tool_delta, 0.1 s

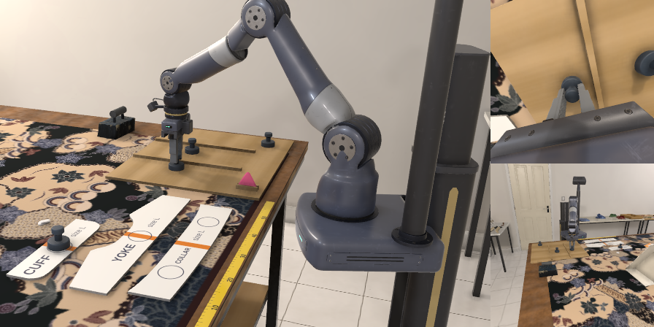R -175 570 1582, 0 100 0, 25 0 97, 25. Base. Camera 614, 1 35 94, 100 -4 0

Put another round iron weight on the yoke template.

R500497484500500500476 B500500500
